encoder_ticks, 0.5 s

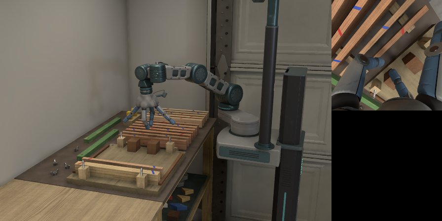R joints 46 -102 52 41 66 91 -105, 485 222 129, -4 -4 -100, -9 100 -4, 23, tips 0 -21 157, 124 0 138, 0 21 158, -124 0 138. Torso joints 584. Base. Camera -253 1741 679, 38 -88 -27, -92 -39 -1
2574,884,2642,2513,2804,3078,850,23,0,-21,157,124,0,138,0,21,158,-124,0,138,584,0,0,2048

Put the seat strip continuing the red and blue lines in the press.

2591,976,2541,2736,2734,3063,818,26,0,-23,157,123,0,139,0,23,158,-124,0,138,584,0,0,2048
